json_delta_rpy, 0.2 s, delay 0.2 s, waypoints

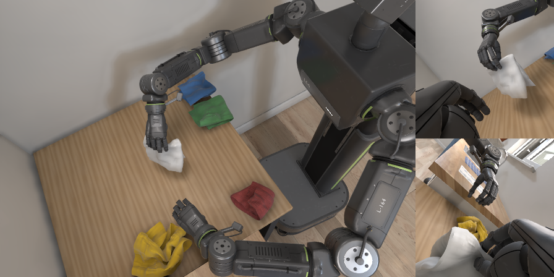R 604 -116 987, 20 20 -96, 25 94 24, 0, tips 17 42 101, 22 53 106, 4 52 106, -10 44 102, -23 47 91. L 598 115 965, 9 -47 -88, -33 82 -47, 40, tips 13 -13 104, 18 -66 105, 4 -66 105, -11 -66 102, -23 -68 92. Base. Camera 567 368 1802, -11 -48 -87, -92 38 -9

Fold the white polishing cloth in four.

{"right": {"position": {"x": 0.0, "y": -0.2, "z": 0.5}, "rotation": {"roll": -0.2, "pitch": -0.1, "yaw": 0.0}, "thumb": {"thumb_x": 0.5, "thumb_y": 23.8, "thumb_z": -15.3}, "index": {"index_x": -5.5, "index_y": -22.5, "index_z": -9.6}, "middle": {"middle_x": 0.5, "middle_y": -12.7, "middle_z": -6.0}, "ring": {"ring_x": 0.3, "ring_y": 0.3, "ring_z": -0.1}, "little": {"little_x": 0.1, "little_y": 0.9, "little_z": 0.0}}, "left": {"position": {"x": -0.7, "y": -0.4, "z": 0.2}, "rotation": {"roll": 0.4, "pitch": 0.3, "yaw": 0.4}, "thumb": {"thumb_x": 0.1, "thumb_y": 0.3, "thumb_z": 0.0}, "index": {"index_x": 0.0, "index_y": -0.7, "index_z": 0.0}, "middle": {"middle_x": 0.0, "middle_y": -0.2, "middle_z": 0.0}, "ring": {"ring_x": 0.0, "ring_y": 0.2, "ring_z": 0.0}, "little": {"little_x": 0.0, "little_y": 0.6, "little_z": 0.0}}, "base": {"forward": -0.4, "left": 0.0, "turn_left": 0.0}}
